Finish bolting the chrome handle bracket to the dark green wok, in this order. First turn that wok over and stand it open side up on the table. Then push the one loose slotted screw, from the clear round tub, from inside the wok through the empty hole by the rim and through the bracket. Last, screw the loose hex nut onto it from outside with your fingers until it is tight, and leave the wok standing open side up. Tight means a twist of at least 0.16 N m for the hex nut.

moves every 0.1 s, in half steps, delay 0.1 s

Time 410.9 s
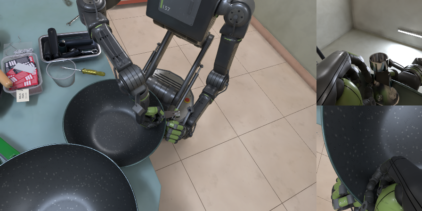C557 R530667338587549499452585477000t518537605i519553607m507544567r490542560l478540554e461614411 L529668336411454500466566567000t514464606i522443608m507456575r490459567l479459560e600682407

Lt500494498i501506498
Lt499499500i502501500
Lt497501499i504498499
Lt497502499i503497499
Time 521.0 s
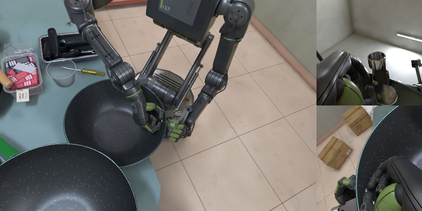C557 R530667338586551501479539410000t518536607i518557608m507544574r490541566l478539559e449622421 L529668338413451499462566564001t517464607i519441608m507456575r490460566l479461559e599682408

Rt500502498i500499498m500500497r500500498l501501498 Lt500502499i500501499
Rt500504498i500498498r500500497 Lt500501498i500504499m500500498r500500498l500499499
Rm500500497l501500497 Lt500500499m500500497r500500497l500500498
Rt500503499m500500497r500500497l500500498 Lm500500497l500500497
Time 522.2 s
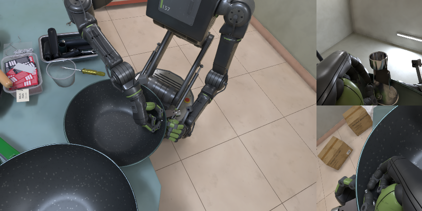C557 R530667338586551502479538410000t517535606i519556608m507544568r490541561l479540555e449622421 L529668338413451499462566564000t518464605i519442607m507456572r491460563l479461557e599682408

Lt501502500i499499500l500500502
Lm500499502r500500502
Lt501500500i500501500
Lt500498500i500503499m500500502l501500501
Lt500495500i501506499r500500501
Lt500494499i501507499l500500501
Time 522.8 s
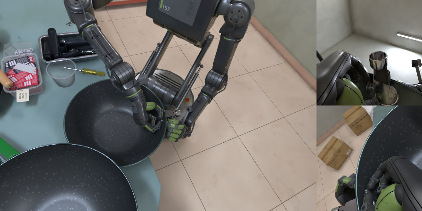C557 R530667338586551502479538410000t517535606i519556608m507544568r490541561l479540555e449622421 L529668338413451499462566564004t519466605i518440607m507455576r491460567l479461560e599682408

Lt499496499r500500501
Ll500500501
Rt502503500 Lt498498499i501504498r500500501
Lt497497499i502504498
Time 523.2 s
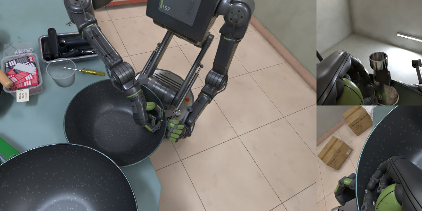C557 R530667338586551502479538410000t517535606i519556608m507544568r490541561l479540555e449622421 L529668337413451499462566564000t518463605i519444608m507455577r491460568l479461561e599682408

Lt497497499i503504498m499500501
Lt497496499i503505498
Li502505498
Lt498496499i501505498
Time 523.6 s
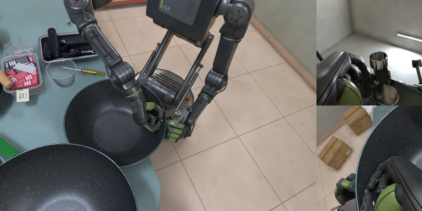C557 R530667338586551502479539410000t518535607i519556608m507544568r490541561l479540555e448622421 L529668337413451499462566564000t514462605i522444608m506455577r491460569l479461561e599682408

Li500505498
Lt496501500i502501499
Lt495504500i504498499
hold
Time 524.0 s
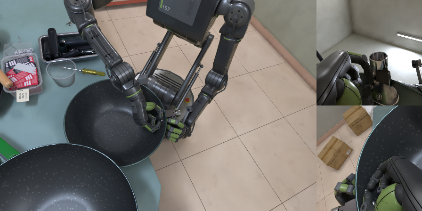C557 R530667338586551502479539410000t518535607i519556608m507544568r490541561l479540555e448622421 L529668337413451499462566564000t512460605i525445608m506455577r491460569l479461561e599682408

Lt501504500i500496500
Lt506503500i495496501
Lt509503500i491496500
Lt508501500i493498500
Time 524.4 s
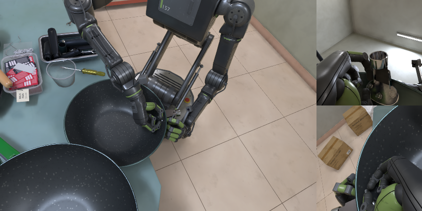C557 R530667338586551502479539410000t518535607i519556608m507544568r490541561l479540555e449622421 L529668338413451499462566564002t511465605i526441607m506455577r491460569l479461561e599682408

Lt505499500i496501500
Lt501497500i499505500
Lt500495499i500507499
Lt499495499i501507498
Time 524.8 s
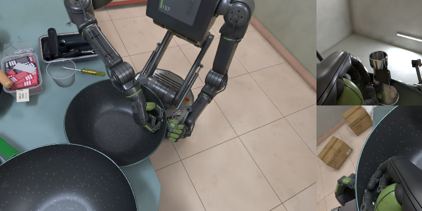C557 R530667338586551502479539410000t518535607i519556608m507544568r490541561l479540555e449622421 L529668338413451499462566564002t519465605i518441607m506455577r491460569l479461561e599682408

hold
Lt498498500
Li502505498
Lt497497499i503505498
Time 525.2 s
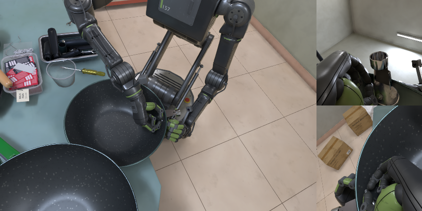C557 R530667338586551502479539410000t518535607i519556608m507544568r490541561l479540555e449622421 L529668337413451499462566564000t518462605i519443608m506455577r491460569l479461561e599682408

Lt497497499i503506497
Lt497497499
Lt498496499i501506497
hold
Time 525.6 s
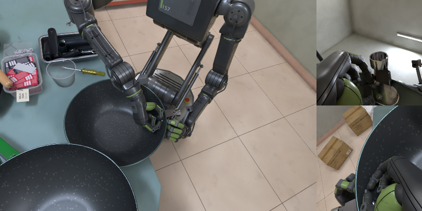C557 R530667338586551502479538410000t518535607i519556608m507544568r490541561l479540555e449622421 L529668338413451499462566564000t514461605i523444608m506455577r491460569l479461561e599682408

Lt497500501i502502500
Lt495503501i503500500
Lt495504500i503498499
Lt498504500i501497499
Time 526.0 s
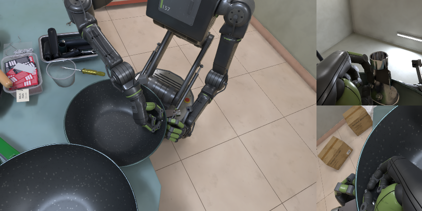C557 R530667338586551502479539410000t518535607i519556608m507544568r490541561l479540555e449622421 L529668337413451499462566564000t511460605i526445608m506455577r491460569l479461561e599682408

Lt504504500i497496500
Lt508503500i493496500
Lt509503500i492497500
Lt506500500i495500500
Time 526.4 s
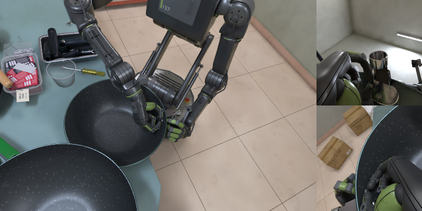C557 R530667338586551502479539410000t518535607i519556608m507544568r490541561l479540555e449622421 L529668338413451499462566564003t513466605i524440607m506455577r491460569l479461561e599682408

Lt503498500i498504500
Lt501495499i500507499
Lt500495499i500507499
Lt499496499i501505498
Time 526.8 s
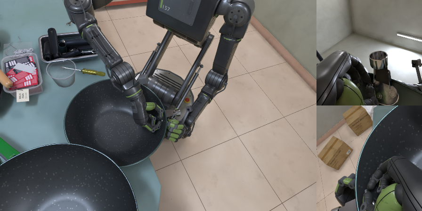C557 R530667338586551502479539410000t518535607i519556608m507544568r490541561l479540555e449622421 L529668338413451499462566564001t518464605i518442608m506455577r491460569l479461561e599682408

Li501505498
Lt498498500i502505498
Lt497498499
Lt497497499i503506497
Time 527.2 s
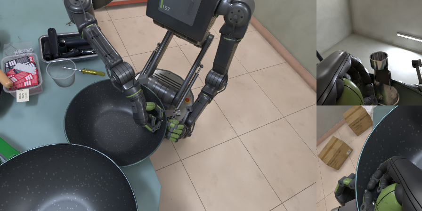C557 R530667338586551502479539410000t518535607i519556608m507544568r490541561l479540555e449622421 L529668337413451499462566564000t518462605i519443608m506455577r491460569l479461561e599682408

Lt497497499
Lt497496499i502506497
hold
hold
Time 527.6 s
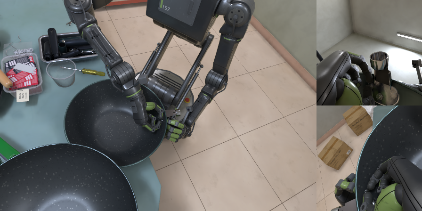C557 R530667338586551502479538410000t518535607i519555608m507544568r490541561l479540555e448622421 L529668337413451499462566564000t513461605i523444608m506455577r491460569l479461561e599682408

Lt496502500i502501499
Lt495504500i504499499
Lt497504501i503498500
Rt500503498i500499500 Lt502503501i499496500
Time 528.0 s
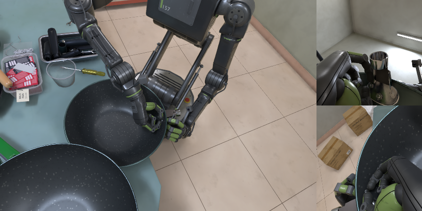C557 R530667338586551502479538410000t518535607i519555607m507544568r490541561l479540555e449622421 L529668337413451499462566564000t509462605i526444608m506455577r491460569l479461561e599682408

Lt507503500i494495500
Lt509503500i491496500
Lt507501500i493499500
Rt500503498 Lt504499500i497503500
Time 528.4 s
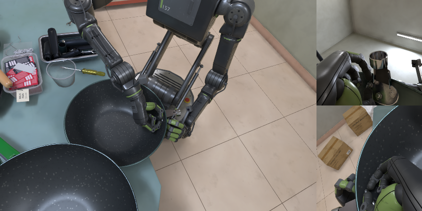C557 R530667338586551502479538410000t518535607i519555608m507544568r490541561l479540555e449622421 L529668338413451499462566564004t515466605i522439608m506455577r491460569l479461561e599682408

Lt501496499i500506499
Lt500495499i501507499
Li501506498
Lt499497499
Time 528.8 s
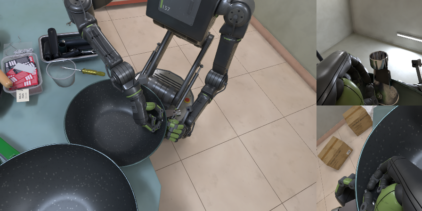C557 R530667338586551502479538410000t518535607i519555608m507544568r490541561l479540555e449622421 L529668338413451499462566564000t518464605i519442608m506455577r491460569l479461561e599682408

hold
Lt498497499
Lt498496499i502505498
hold
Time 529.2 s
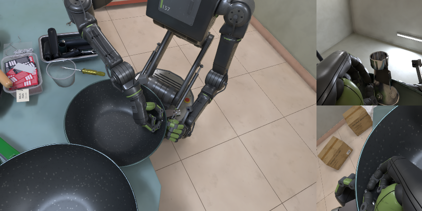C557 R530667338586551502479538410000t518535607i519555608m507544568r490541561l479540555e449622421 L529668338413451499462566564000t517463605i519443608m506455577r491460569l479461561e599682408

Lt498496499
R501498502 Lt498496498i501506497
hold
Lt498501500i502501499
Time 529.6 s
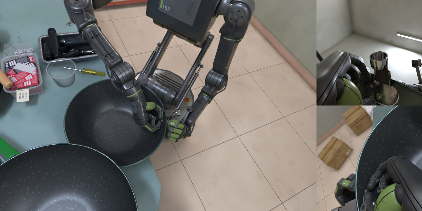C557 R530667338586551502479538410000t518535606i519556608m507544568r490541561l479540555e449622421 L529668338413451499462566564000t515463606i521443608m506455577r491460569l479461561e599682408

Lt497502500i502498499
Lt497503500i502497499
Lt500503500i500497500
Lt503502500i497497500
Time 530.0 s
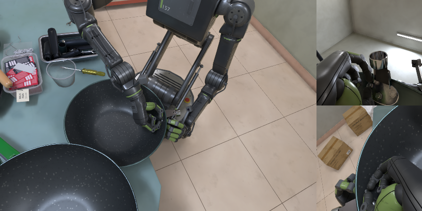C557 R530667338586551502479538410000t518535606i519556608m507544568r490541561l479540555e449622421 L529668338413451499462566564001t512464605i524442607m506455577r491460569l479461561e599682408

Lt506502500i495498500
Lt506501500
Lt504499500i498502500
Lt501497499i499505499
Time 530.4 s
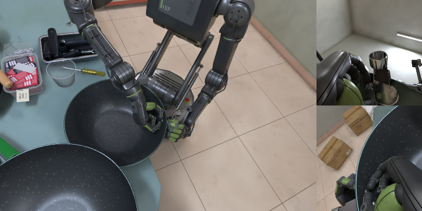C557 R530667338586551502479538410000t518535606i519556608m507544568r490541561l479540555e449622421 L529668338413451499462566564005t517467605i519439607m506455577r491460569l479461561e599682408

Lt500495499i500507499
Lt499495499i501506499
hold
Li501505498
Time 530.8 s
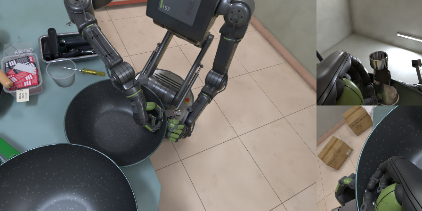C557 R530667338586551502479538410000t518535606i519556608m507544568r490541561l479540555e449622421 L529668337413451499462566564000t518464605i518442608m506455577r491460569l479461561e599682408

hold
hold
Lt499497498
hold
Li501505498
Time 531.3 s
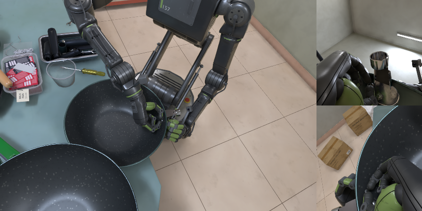C557 R530667338586551502479538410000t518535606i519556608m507544568r490541561l479540555e449622421 L529668338413451499462566564000t518463605i519443608m506455577r491460569l479461561e599682408

Lt499497499
Lt499500500i501501499
Lt499502500i502498499
Lt499503499i502496499
Li501497500
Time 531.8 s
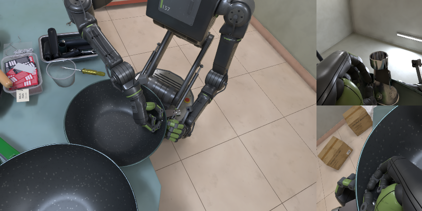C557 R530667338586551502479538410000t518535606i519556608m507544568r490541561l479540555e449622421 L529668338413451499462566564001t516464605i520442607m506455577r491460569l479461561e599682408

L501498502t501502500i499498500
Lt502501500i497499500
Lt503501500
Lt502500500i499501500
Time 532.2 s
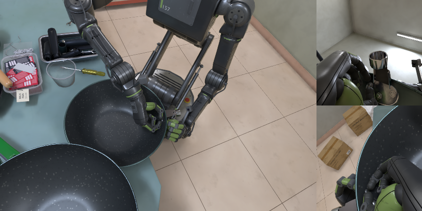C557 R530667338586551502479538410000t518535606i519556608m507544568r490541561l479540555e449622421 L529668338413451499462566564005t517467605i519439607m506455577r491460569l479461561e599682408

Lt501498500i500504499
Lt500495500i501506499
Lt500494499i501507499
Lt499496499
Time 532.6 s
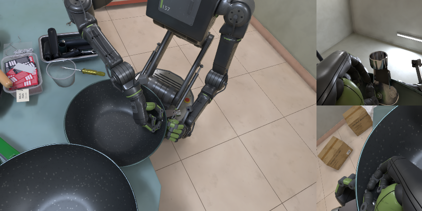C557 R530667338586551502479538410000t518535606i519556608m507544568r490541561l479540555e449622421 L529668338413451499462566564000t519464605i519442607m506455577r491460569l479461561e599682408

hold
hold
hold
hold
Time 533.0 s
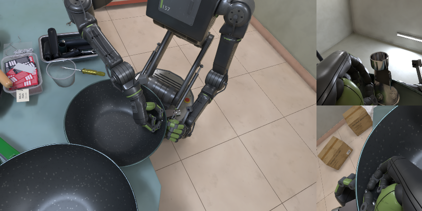C557 R530667338586551502479538410000t518535606i519556608m507544568r490541561l479540555e449622421 L529668337413451499462566564000t518462605i519443608m506455577r491460569l479461561e599682408

Lt499498500
hold
hold
hold
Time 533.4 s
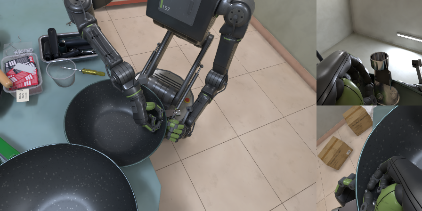C557 R530667338586551502479538410000t518535606i519556608m507544568r490541561l479540555e449622421 L529668337413451499462566564000t517462605i519443608m506455577r491460569l479461561e599682408

Lt499503500i500499499
Lt500504500i501496499
Lt500505500
Li500497500
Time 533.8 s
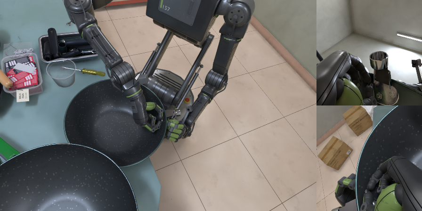C557 R530667338586551502479538410000t518535606i519556608m507544568r490541561l479540555e449622421 L529668338413451499462566564002t517465605i520441607m506455577r491460569l479461561e599682408

Lt501502500i499499500
Lt502501500i498500500
Lt502500500
Lt501498500i500502500
Lt500496500i501505500
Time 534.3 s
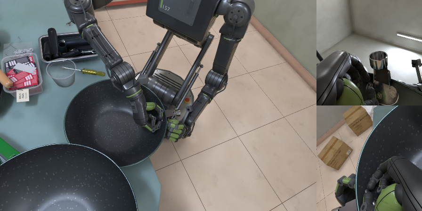C557 R530667338586551502479538410000t518535606i519556608m507544568r490541561l479540555e449622421 L529668338413451499462566564005t519467605i518439607m506455577r491460569l479461561e599682408

Lt500494499i501507499
Lt499495499i501506498
Li500505498
hold
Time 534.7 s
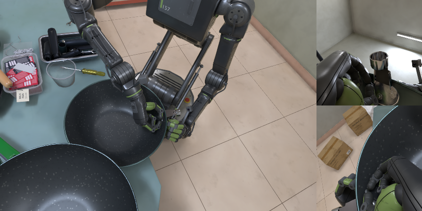C557 R530667338586551502479538410000t518535606i519556608m507544568r490541561l479540555e449622421 L529668338413451499462566564000t519462604i519443608m506455577r491460569l479461561e599682408

hold
hold
hold
hold
hold
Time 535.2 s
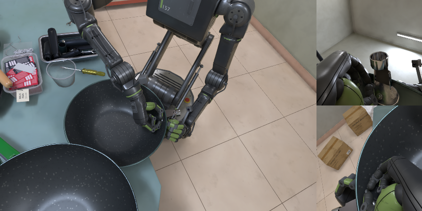C557 R530667338586551502479538410000t518535606i519556608m507544568r490541561l479540555e449622421 L529668338413451499462566564000t518462605i518443608m506455577r491460569l479461561e599682408

hold
Li501504498
Lt500502500i500501499
Lt500504500i500497499
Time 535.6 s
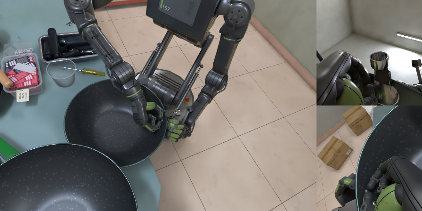C557 R530667338586551502479538410000t518535606i519556608m507544568r490541561l479540555e449622421 L529668338413451499462566564000t518462604i518443608m506455577r491460569l479461561e599682408

Lt500505501i500496500
hold
hold
Li500499500
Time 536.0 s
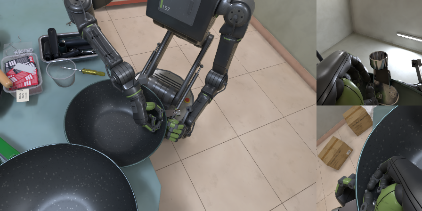C557 R530667338586551502479538410000t518535606i519556608m507544568r490541561l479540555e449622421 L529668338413451499462566564004t518467605i519439608m506455577r491460569l479461561e599682408

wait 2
Lt499501501i499499500m500501498r500500498l500500499
Lt499502501r499500497l500500498
Lt500496501i500504500m500501497
hold
Lt500496500i500505500
